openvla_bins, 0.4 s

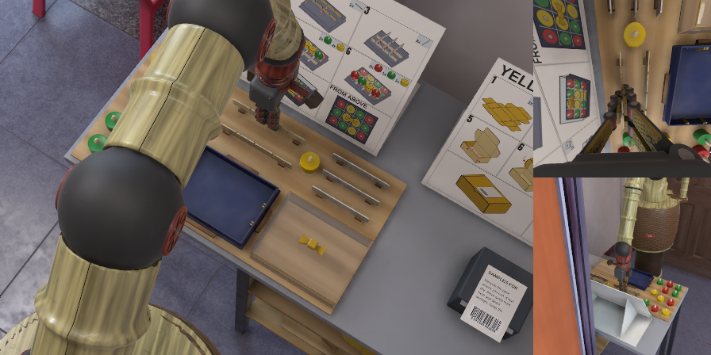R 6 -115 1444, -5 37 93, -52 78 -33, 1. Camera 1347, 5 -37 -93

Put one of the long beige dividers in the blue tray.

100 164 90 128 128 128 1
